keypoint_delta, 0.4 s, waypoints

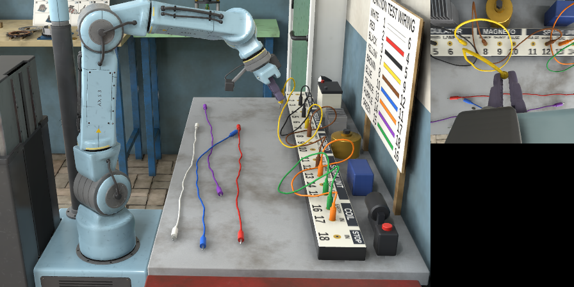R 152 437 1383, 52 85 -6, 13 -15 -98, 10. Base. Camera 597, 0 38 93, 100 1 0

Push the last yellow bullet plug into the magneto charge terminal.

R545563500538472497528481516 B500500500
